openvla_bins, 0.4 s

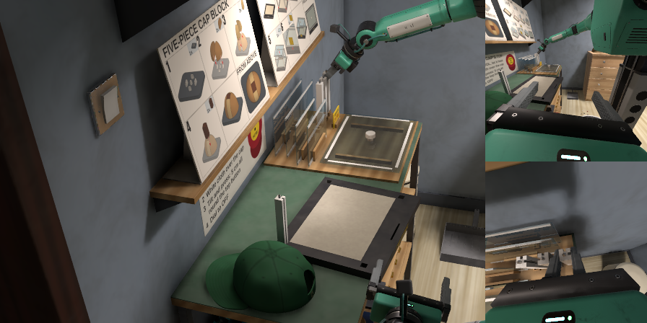R 277 -281 2072, -55 55 63, 37 -51 77, 20. L 310 210 1138, 33 -47 82, 94 23 -24, 110. Base. Camera 1810, -9 -85 -52

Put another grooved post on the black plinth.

136 103 105 128 122 124 0 128 128 128 128 128 128 255 128 128 128
